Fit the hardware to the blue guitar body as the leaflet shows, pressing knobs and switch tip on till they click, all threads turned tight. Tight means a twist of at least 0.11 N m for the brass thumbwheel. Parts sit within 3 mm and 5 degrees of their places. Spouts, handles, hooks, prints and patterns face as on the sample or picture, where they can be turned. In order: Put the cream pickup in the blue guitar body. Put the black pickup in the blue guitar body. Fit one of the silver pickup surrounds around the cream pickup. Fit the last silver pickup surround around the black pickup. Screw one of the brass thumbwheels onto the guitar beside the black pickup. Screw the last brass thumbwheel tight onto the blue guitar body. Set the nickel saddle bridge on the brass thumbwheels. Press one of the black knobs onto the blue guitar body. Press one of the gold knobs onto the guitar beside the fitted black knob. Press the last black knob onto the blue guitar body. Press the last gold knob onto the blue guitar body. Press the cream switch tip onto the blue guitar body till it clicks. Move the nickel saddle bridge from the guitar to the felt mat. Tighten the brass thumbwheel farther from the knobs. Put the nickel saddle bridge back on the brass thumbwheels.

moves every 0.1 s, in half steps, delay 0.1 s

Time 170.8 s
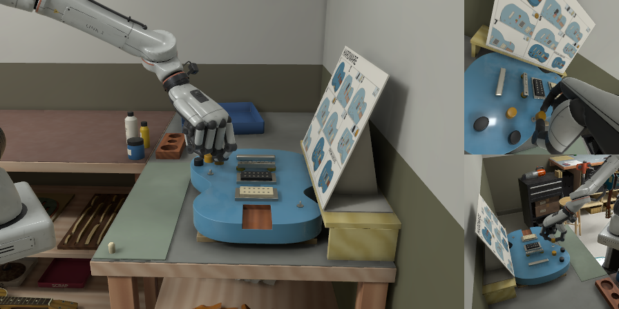C521 R484608514499600500583501444008t524546654i526585656m509564589r485561579l469560572e363504501

R500514500502498496500
R498508499
R498504499
hold
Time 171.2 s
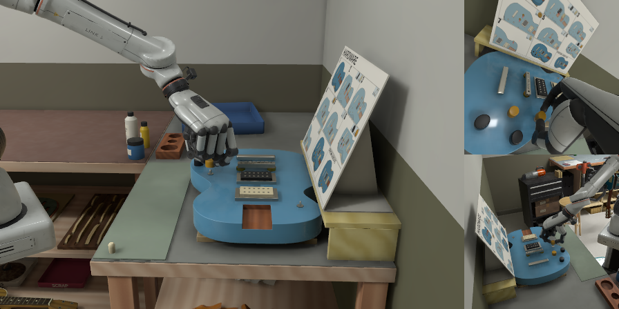C521 R484610514500600500584500446008t524546654i526585656m509564589r485561579l469560572e364504501

hold
hold
R498502499
R499506497
R499508497
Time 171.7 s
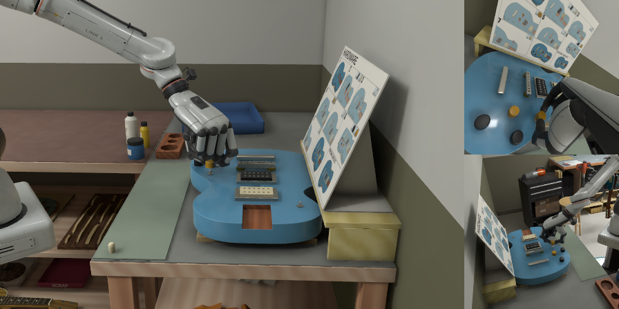C521 R485611514500600500584500446008t524546654i526585656m509564589r485561579l469560572e364504501

R499506497
R499506497
R499506497
R499506497
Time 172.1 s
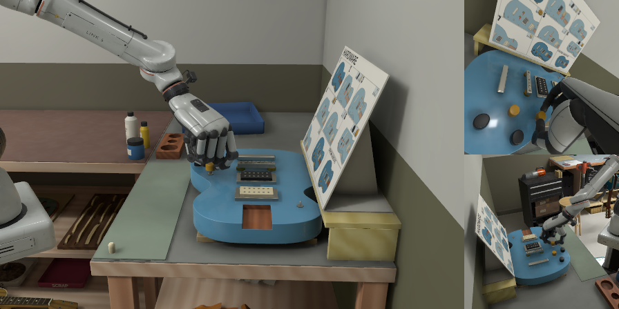C521 R485613514500600500584500446008t524546654i526585656m509564589r485561579l469560572e365504501

R498506499
R498508499
R498508499
R498508499
